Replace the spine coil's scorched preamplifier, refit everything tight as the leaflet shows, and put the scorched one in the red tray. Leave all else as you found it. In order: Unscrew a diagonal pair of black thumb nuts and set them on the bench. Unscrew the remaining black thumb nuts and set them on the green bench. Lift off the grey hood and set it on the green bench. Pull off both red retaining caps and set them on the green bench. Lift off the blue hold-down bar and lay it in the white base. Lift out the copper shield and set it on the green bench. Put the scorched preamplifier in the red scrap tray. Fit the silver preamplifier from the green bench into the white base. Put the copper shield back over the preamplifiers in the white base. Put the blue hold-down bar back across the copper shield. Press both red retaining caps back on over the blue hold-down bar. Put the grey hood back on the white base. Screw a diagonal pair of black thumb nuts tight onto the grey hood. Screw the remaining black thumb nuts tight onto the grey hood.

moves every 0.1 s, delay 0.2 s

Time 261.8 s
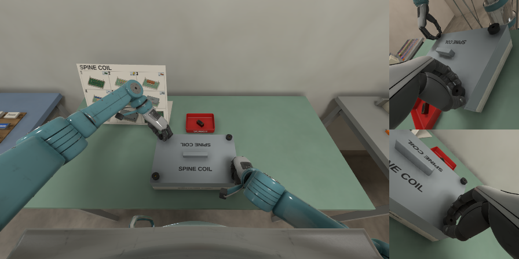C553 R541638300500600500503500600023t515527624i524566625m506564625e601599237 L467637345499600500408499539023t514473625i524435626m507435625e425572295 E500553

R501500500499447500500t500496500i500504500m501507500 L500500499501446500500i500494500m500494500
R501500500499449501500m500505500 L500499499501449499500m500495500e472510470
R501499501499452501500 L501499500501452499500m500498500
R501499501500454501500 L501499500501453499500
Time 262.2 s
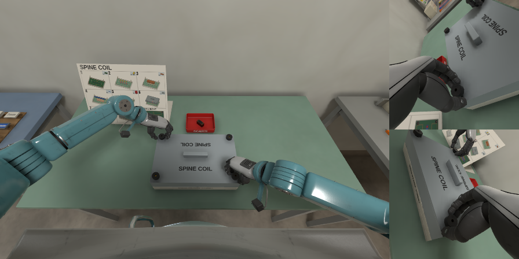C553 R541638300502600500433501574032t515523624i524570625m507570625e619583246 L467638345498600499406498466032t515477625i524430626m507429625e407576283 E500553

R501500501500454501500 L501500500501453499500
R501500502499452500500 L501500501501452499500
R500499502499448500500 L501500501501448500500i500501500
R499499501499444501500i500501500 L500499501500444500500
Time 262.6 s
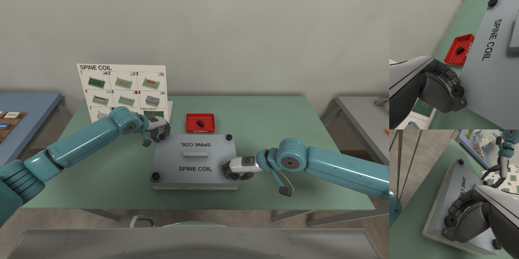C553 R541638300501600500401501517033t515523624i524570625m506571625e623572259 L467638344500600499449499414034t515477625i524428626m507428625e403583273 E500553

R499500500499442501500 L500499501500442500500
R499500500499442500500e464502540 L500500500500442501500
R499499500500442499500 L500501500500442502500
R499499500500444499500 L501500500500444502500
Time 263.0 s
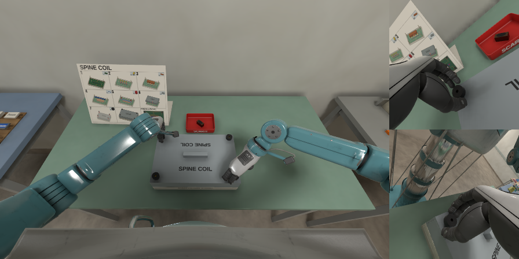C553 R541638300500600500414500450034t515523624i524571625m506571625e614572273 L467637345501600500515499401033t515477625i524429626m507428625e417594270 E500553

R499499500499462499500 L501500499500463501500e538499512
R500500500499484499500 L501500498499485501500
hold
hold
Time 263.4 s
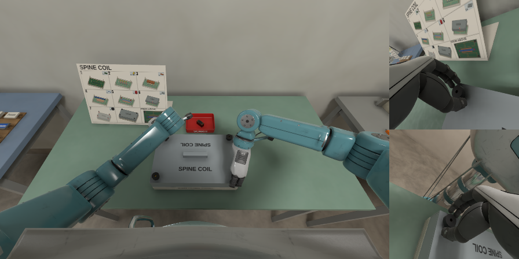C553 R541637300500600500470500405034t515523624i524571625m506571625e600571286 L467637345501600501578500438033t515477625i524429626m507428625e438597273 E500553

hold
hold
Rt500502500i500499500m500498500 L501500500t500497500i500503500m500502500
R499499500t500505500i500496500m500495500 L501500500500501500500t500495500i500506500m500504500
R499499500500502500500 L501500500500502500500t500495500
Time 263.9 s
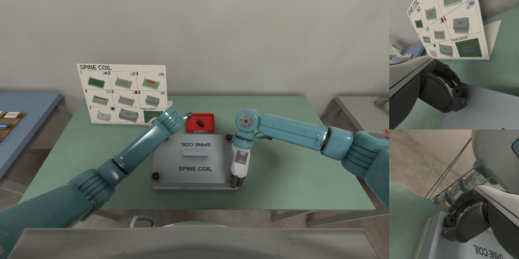C553 R541638300500600500471500404034t515523624i524571625m506571625e600572286 L467637345500600500579500438033t515477625i524429626m507428625e439596274 E500553

Rt500504500i500496500m500495500 L500501500500502500500t500495500i499506500m500504501
R500500500500503500500t500499500i500496500m500495500 L500501500500503500500t500495500i499506500m500504501
R500500500500504500500m500495500 L500500500500504500500t500500499i500501500m500505500
R500500500500507500500i500496500m500495500 L500500500500507500500t500501499
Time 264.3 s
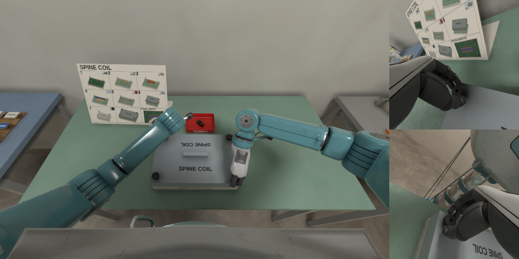C553 R541637300500600500469500405026t515526624i524567625m506566625e600572286 L467637345500600500577500437024t515472625i524435626m507432625e438597274 E500553

R501500500501513500500i500496500m500501500 L500501500500513500500t500493498i499506498m500503498
R501501500501530500500i500499500 L501501500500530500500t501487498i499509498m500504498
R500501500500547500500t501506499i499499499m500496498e532498473 L501500499500547500500t501488498i499507498
R500500500500556500500t501512498i499497499m500492498 L500500499500556500500t501488497i499506498m500505498
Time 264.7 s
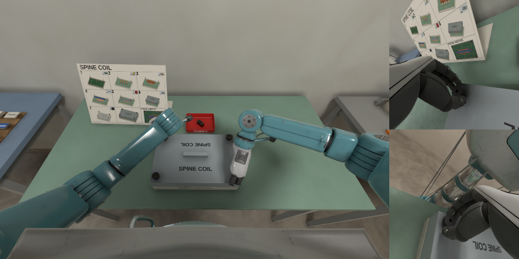C553 R541637300500600500459500409024t515525624i524564625m506563626e602572284 L467637345500600500570500428022t515473624i524436626m507435626e435597273 E500553

R500500501500558501500t501516496i499494498m500490497 L500501500499557499500t501487497i499507498m499506498e445481497
R501500500500558501500 L500501500499558499500t501486496i498509498m499507498
R501500500500557501500t502515496i499492498m499492497e524501460 L500501499499557499500t501484495i498509497m500508497
R500500499500553501500m499491497e514514456 L500501500499553499500
